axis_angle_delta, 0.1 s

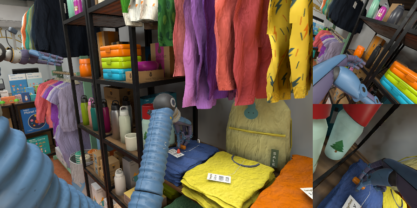R 711 -548 54, 3 -2 -100, 70 -71 3, 16, tips 15 27 144, 24 58 142, 6 58 142, -9 31 71. L 775 1 447, 35 -89 -29, -94 -35 -4, 116, tips 15 27 139, 23 -111 142, 6 -111 142, -11 -111 137. Camera -141 -516 444, 97 8 -23, 7 -100 -5

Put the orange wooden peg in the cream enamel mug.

right gripper: 0.1; thumb: 0.0 0.0 0.0; index: 0.0 -0.2 0.0; middle: 0.0 -0.4 0.0; ring: 0.0 0.0 0.0
